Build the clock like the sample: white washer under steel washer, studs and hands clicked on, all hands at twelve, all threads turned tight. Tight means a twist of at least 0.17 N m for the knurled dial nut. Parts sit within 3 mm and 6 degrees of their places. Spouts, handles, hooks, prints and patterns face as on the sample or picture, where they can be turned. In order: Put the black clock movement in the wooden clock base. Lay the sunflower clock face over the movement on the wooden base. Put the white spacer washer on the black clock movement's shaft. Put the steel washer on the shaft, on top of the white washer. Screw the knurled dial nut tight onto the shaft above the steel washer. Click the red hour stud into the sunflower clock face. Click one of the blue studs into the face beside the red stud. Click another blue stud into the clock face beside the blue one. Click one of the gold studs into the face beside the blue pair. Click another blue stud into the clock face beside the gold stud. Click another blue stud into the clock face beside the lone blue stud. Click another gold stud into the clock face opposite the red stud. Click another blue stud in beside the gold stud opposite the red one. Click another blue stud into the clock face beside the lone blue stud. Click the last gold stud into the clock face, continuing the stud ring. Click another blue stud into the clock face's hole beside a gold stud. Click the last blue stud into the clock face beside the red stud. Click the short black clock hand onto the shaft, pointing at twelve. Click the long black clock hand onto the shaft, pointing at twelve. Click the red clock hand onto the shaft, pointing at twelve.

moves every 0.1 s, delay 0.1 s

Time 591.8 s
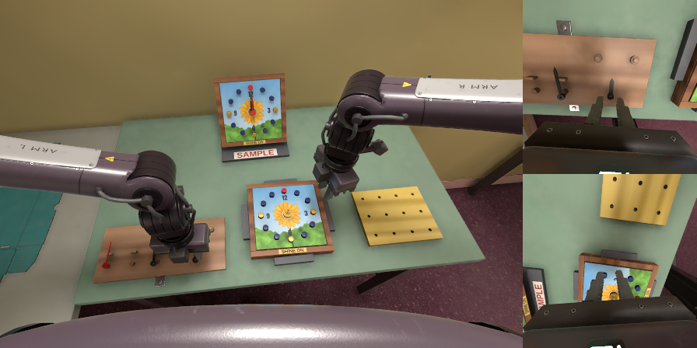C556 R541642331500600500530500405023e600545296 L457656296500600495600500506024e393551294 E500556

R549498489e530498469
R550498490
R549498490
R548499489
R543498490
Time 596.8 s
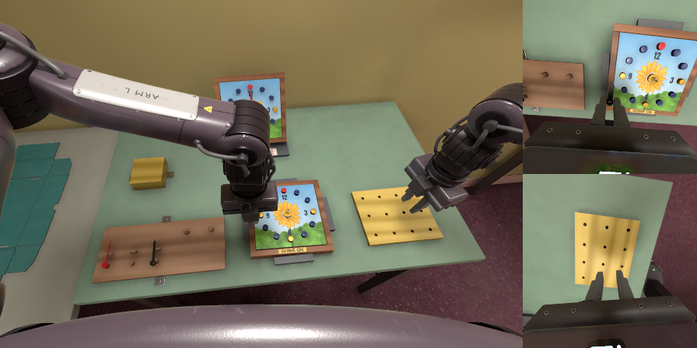C556 R588640322500600500530500405023e625546263 L495641314499600498600501509012e425542310 E500556

L543498520502500499500
L536504517
L527510513
L515515507
L504515502
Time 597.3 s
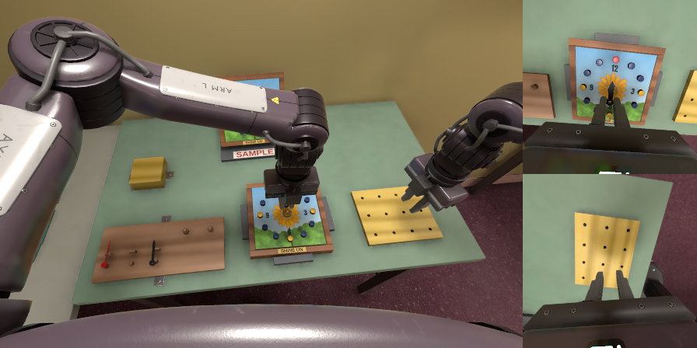C556 R588640322500600500530500405023e624546263 L515644324500600500600500509012e447544312 E500556

L499509499
hold
hold
hold
L500502500
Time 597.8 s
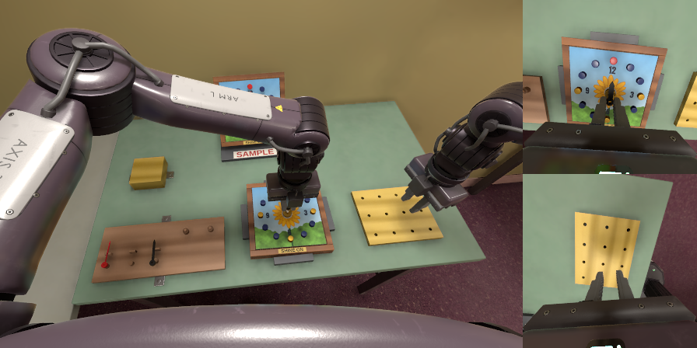C556 R588640322500600500531500405023e624546263 L515647324500600500600500509012e449547312 E500556

L500504500500499500500
L499505499
L498506499
L499506499
L499505499
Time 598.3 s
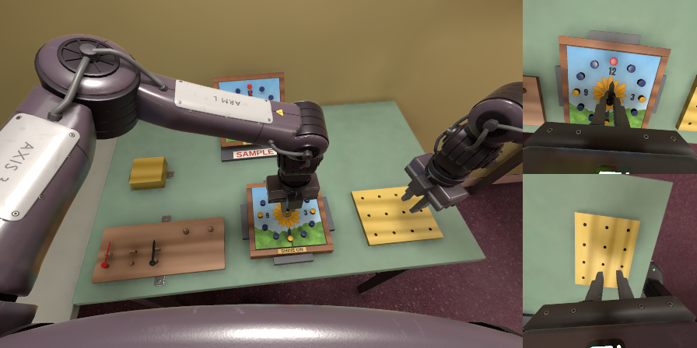C556 R588640322500600500530500405023e624546263 L515651324500600500600500510012e450549312 E500556

L499504499
L499504499
L499505499
L499505499
hold
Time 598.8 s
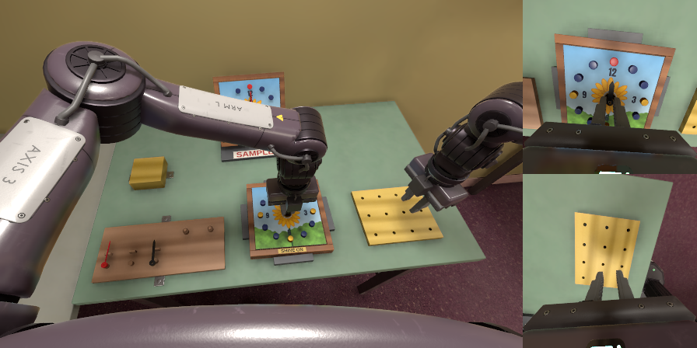C556 R588640322500600500530500405023e624546263 L515653324500600500600500510012e450550312 E500556

L499501499
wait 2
L499505499
L499509499
L499511499
L499514499
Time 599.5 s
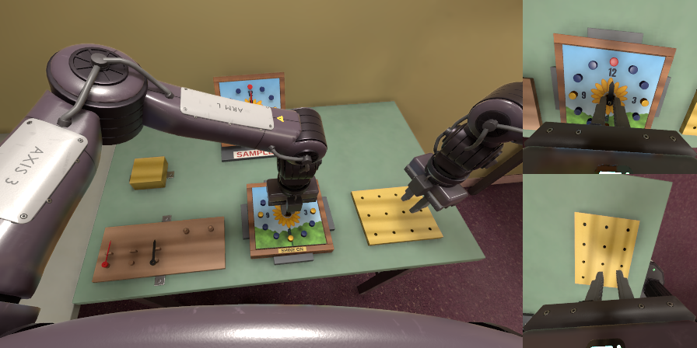C556 R588640322500600500530500405023e625546264 L516654325500600500600500510012e451551313 E500556

L499516499
L499518499
hold
L499517499
L499513499
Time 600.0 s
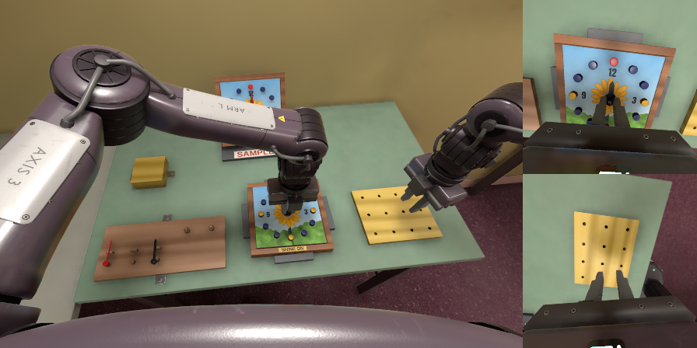C556 R588640323500600500530500405023e625546265 L516654326500600500600500510012e452551314 E500556

L499508499
L499504499
L499501499
L499500499
hold
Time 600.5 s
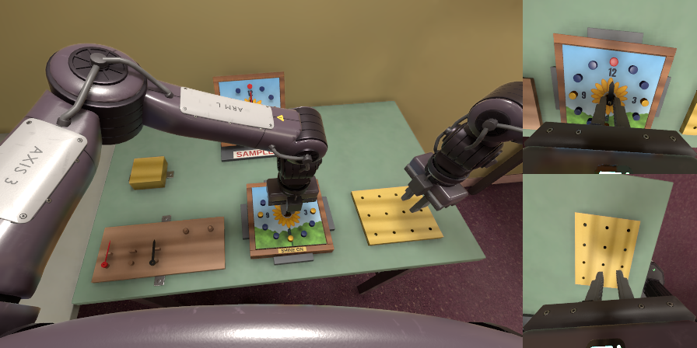C556 R588640322500600500530500405023e624546263 L515653324500600500600500510012e450551312 E500556

hold
hold
L499500499500500500513
hold
hold
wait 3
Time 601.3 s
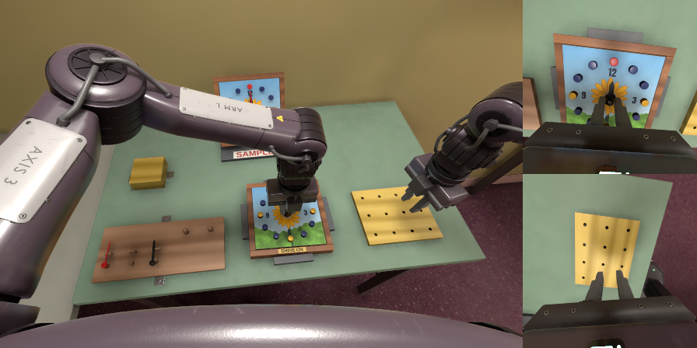C556 R588640322500600500530500405023e624546263 L515654324500600500600500510024e450551312 E500556

hold
hold
L498488498
L495476497
L482475493
L468480487e470482500
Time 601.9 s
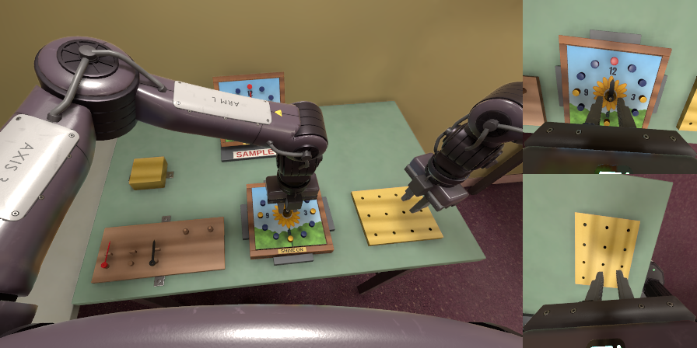C556 R588640322500600500530500405023e624546263 L514647323500600500600500510025e445546312 E500556

L456489483500499500500e462486498
L450497481e454495496
L449501480500499500500e453500493
L449501480e454498489
L449501480e453497485
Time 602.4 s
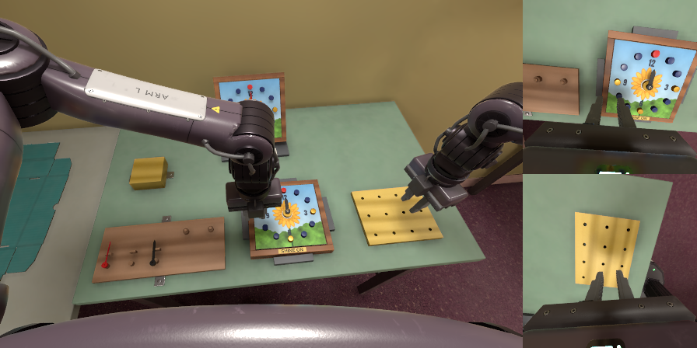C556 R588640322500600500530500405023e625546263 L489644314500600501599500511025e420542309 E500556

L449500480500499500500e455497481
L449501480
L449501480499499500500
L448501480499499501500
L449501481500499501500
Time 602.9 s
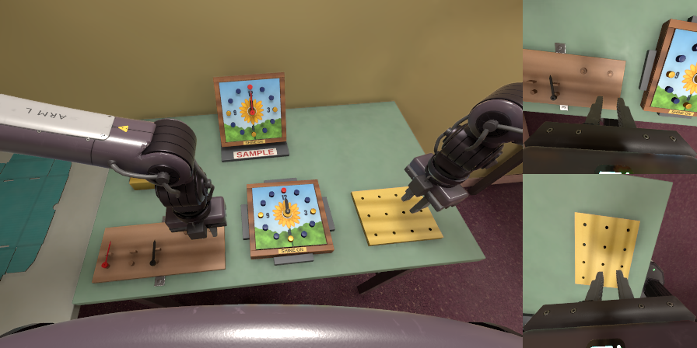C556 R588640322500600500530500405023e625546263 L461644304501600500599499513025e393541294 E500556

L450501480500499500500
L451502480500499500500e457515444
L457510482
L466519487
Re499499504 L481522493e491514482
